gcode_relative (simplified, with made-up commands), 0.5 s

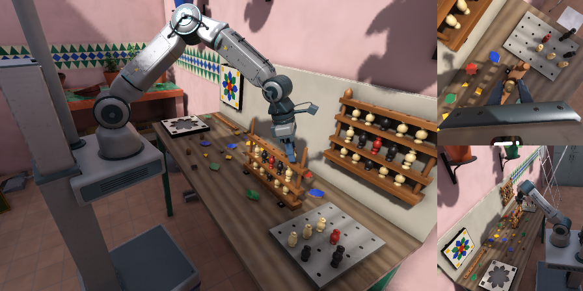R 460 -474 189, 17 -30 -94, -88 -47 -1, 31. Base. Camera -128 -800 564, 56 68 -48, 77 -64 1

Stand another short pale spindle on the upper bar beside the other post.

G91 G1 X-7.1 Y11.1 Z5.1 A0.0 B0.0 C0.0 S29.4
